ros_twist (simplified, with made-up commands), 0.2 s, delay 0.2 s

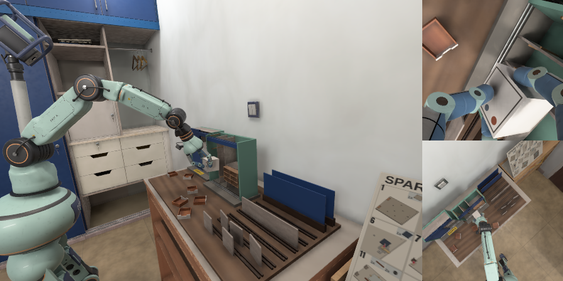R 645 -291 181, 42 -3 -91, 91 -6 42, 37, tips 0 -7 146, 33 14 150, -33 14 149. Base. Camera 260 -1057 476, 48 85 -21, 86 -51 -8

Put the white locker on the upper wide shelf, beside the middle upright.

twist: {linear: {x: 0.068, y: -0.049, z: 0.015}, angular: {x: 0.02, y: 0.02, z: 0.07}}
gripper: {position: 0.022}
thumb: {thumb_x: 0.000, thumb_y: 0.000, thumb_z: 0.000}
index: {index_x: 0.000, index_y: 0.000, index_z: 0.000}
middle: {middle_x: 0.000, middle_y: 0.000, middle_z: 0.000}
cmd_vel: {linear: {x: 0.000, y: 0.000}, angular: {z: 0.00}}
